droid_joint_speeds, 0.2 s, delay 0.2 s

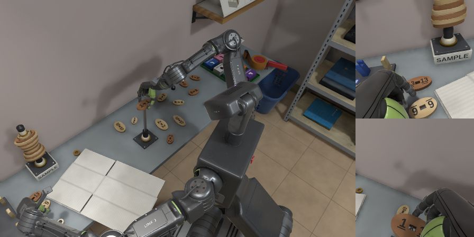R joints -38 145 66 120 90 -62 108, 443 -60 264, 9 37 -93, 97 -26 -1, 26, tips 16 18 124, 15 74 125, 6 45 62, -10 43 55, -22 42 51. L joints 76 63 -78 56 111 -51 -7, 600 470 47, 3 -37 -93, -100 -6 -1, 33, tips 15 -13 124, 15 -80 126, 7 -43 74, -10 -40 66, -21 -39 59. Torso joints 294. Base. Camera -46 650 1123, 27 -61 -74, -88 -47 6

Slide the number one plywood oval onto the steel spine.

[-0.07, -0.02, 0.01, 0.03, -0.08, -0.01, 0.04, 0.89, 0.000, 0.000, 0.000, 0.000, 0.000, 0.000, 0.000, 0.000, 0.000, 0.000, 0.000, 0.000, 0.000, 0.000, 0.000, 0.00, 0.00, 0.00, 0.00, 0.00, 0.00, 0.00, 0.65, 0.000, 0.000, 0.000, 0.000, 0.000, 0.000, 0.000, 0.000, 0.000, 0.000, 0.000, 0.000, 0.000, 0.000, 0.000, 0.000, 0.000, 0.000, 0.00]
